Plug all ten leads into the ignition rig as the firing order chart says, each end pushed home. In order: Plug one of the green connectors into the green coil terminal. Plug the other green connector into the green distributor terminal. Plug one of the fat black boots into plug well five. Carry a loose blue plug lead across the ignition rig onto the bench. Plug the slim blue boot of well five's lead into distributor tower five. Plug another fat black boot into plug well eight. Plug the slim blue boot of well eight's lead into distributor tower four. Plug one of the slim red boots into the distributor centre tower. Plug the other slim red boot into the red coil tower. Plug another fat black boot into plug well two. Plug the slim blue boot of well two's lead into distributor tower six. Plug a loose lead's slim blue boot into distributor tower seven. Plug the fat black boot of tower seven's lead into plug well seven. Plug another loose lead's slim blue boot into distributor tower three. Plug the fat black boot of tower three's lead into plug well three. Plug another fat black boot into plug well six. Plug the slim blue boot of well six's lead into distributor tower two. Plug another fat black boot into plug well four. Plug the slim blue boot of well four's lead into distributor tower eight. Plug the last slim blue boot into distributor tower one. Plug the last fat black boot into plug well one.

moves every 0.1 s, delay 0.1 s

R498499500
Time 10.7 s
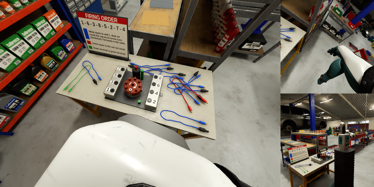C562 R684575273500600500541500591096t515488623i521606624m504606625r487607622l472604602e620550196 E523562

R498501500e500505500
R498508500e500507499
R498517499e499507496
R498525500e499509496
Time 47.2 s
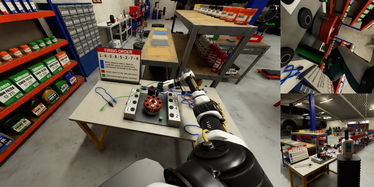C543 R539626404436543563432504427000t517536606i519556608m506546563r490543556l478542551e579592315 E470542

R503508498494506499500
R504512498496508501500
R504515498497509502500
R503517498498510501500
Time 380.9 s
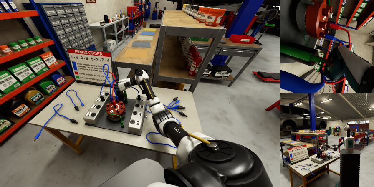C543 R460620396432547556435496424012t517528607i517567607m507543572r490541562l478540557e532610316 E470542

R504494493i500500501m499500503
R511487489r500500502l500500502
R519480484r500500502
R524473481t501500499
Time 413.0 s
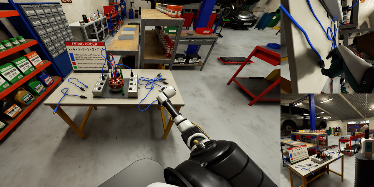C543 R563654411552578535443500582023t515520624i515573626m506543574r490540566l478539560e566618297 E470542

R502504501
hold
Rt500505500i500495500
hold
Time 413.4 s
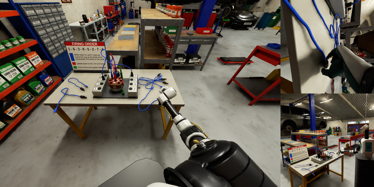C543 R564657412551578535443500582023t515520624i515573626m506543574r490540566l478539559e566618298 E470542

Rt500505500i500494500
Rt500504500i500494500
Rt500504500i500494500
Rt500504500i500494500
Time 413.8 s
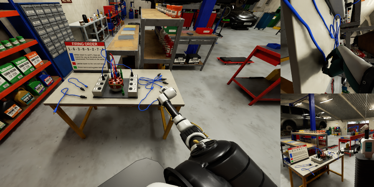C543 R564657412551578535443500582013t515526624i516566626m506543574r490540566l478539559e566618298 E470542

Rt500504500i500494500
Rt500501500i500498500
Rt501517495i502483494m500500498r500500498l500500499
Rt503533486i506468484m500500497r500500497l501500497
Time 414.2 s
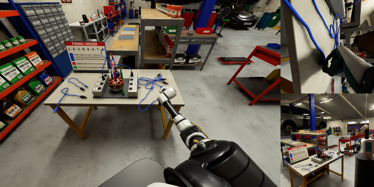C543 R564657412551578535443500582010t515528625i515563626m506543574r490540566l478539559e566618298 E470542

Rt505543477i509459474m500500497
Ri509460475m500500497r500500497
Rt506543477i509459474m500500497r500500497l501500498
Rt506541478i509458474m500500497l500500498
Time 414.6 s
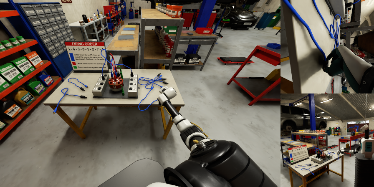C543 R564657412551578535443500582006t515532624i516562625m506544571r490540563l479539557e566618298 E470542

Rt506540479m500500497r500500497l500500498
Ri510456473m500500497l500500498
Rm500500497r499500497l500501498
hold
Rm500500497r500501498l500501498
hold
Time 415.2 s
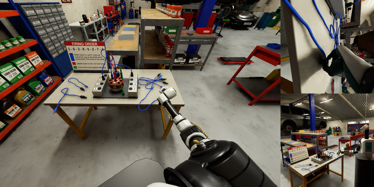C543 R564657412551578535443500582006t515532623i515563625m507544564r490541558l479541552e566618298 E470542

hold
R500486499500501502500m500501499r499501499l500501499
R500472499499503505500
R499456499499507510500
R498448497498510514500i510456473r500501499
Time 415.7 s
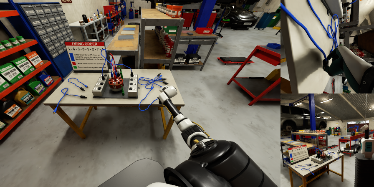C543 R564650412549581533446498584006t515532623i515563625m507545563r490542557l478542551e570615299 E470542

R497445496497511516500
R497446496497512517500
R496447496497512517500
R496447496497512517500
